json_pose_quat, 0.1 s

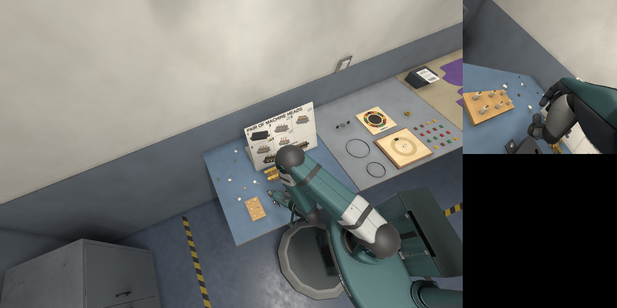R 298 -275 109, 25 -31 -92, 57 -72 40, 10, tips 17 29 106, 17 65 108, 6 44 74. Base. Camera 409 46 1205, 6 -50 -87, -98 12 -13
{"arm": {"position": [0.298, -0.275, 0.109], "rotation": [0.192, 0.924, 0.323, 0.067], "gripper": 0.010, "thumb": [0.017, 0.029, 0.106], "index": [0.017, 0.065, 0.108], "middle": [0.006, 0.044, 0.074]}, "base": [0.000, 0.000, 0.000]}

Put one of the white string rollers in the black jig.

{"arm": {"position": [0.314, -0.268, 0.100], "rotation": [0.153, 0.924, 0.346, 0.058], "middle": [0.007, 0.044, 0.075]}}
